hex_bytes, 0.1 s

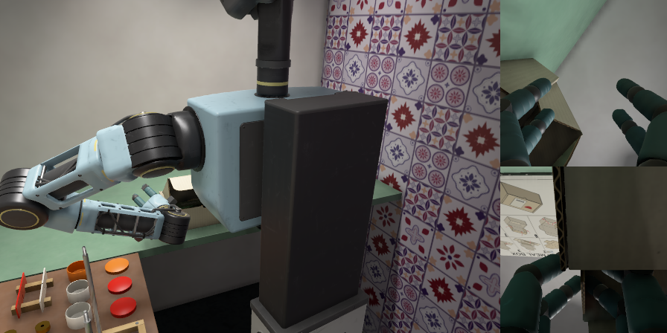R -53 495 1081, -42 0 91, -91 1 -42, 0, tips 18 -7 130, 19 6 130, -19 6 131, -19 -7 130. L -277 479 916, -48 16 87, -59 -79 -18, 65, tips 19 40 131, 19 -40 131, -19 -40 131, -19 40 131. Base. Camera 607, 1 37 93, 100 -1 0

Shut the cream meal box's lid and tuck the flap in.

800800800800800800FFF8008008008008008008008008008008008007DF8818FD8D08869096AF800800800800800800800800800800800800800800800
